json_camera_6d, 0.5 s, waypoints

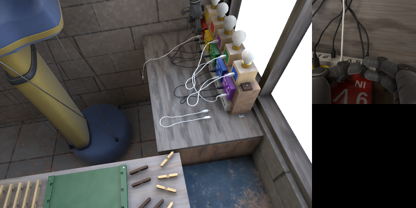R 249 -447 1279, 17 68 72, -14 -70 70, 3, tips 0 -16 159, 15 8 159, -15 12 160. Camera 1683, -10 -58 -81
{"arm": {"position": [0.249, -0.447, 1.279], "rotation": [-0.975, 0.221, 0.026, -0.141, -0.702, 0.698], "gripper": 0.003, "thumb": [0.000, -0.016, 0.159], "index": [0.015, 0.008, 0.159], "middle": [-0.015, 0.012, 0.160]}}

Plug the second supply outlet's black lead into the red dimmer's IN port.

{"arm": {"position": [0.250, -0.447, 1.280], "rotation": [-0.979, 0.204, 0.003, -0.144, -0.700, 0.699], "gripper": 0.000, "thumb": [0.000, 0.003, 0.147], "index": [0.015, -0.007, 0.151], "middle": [-0.015, -0.003, 0.151]}}
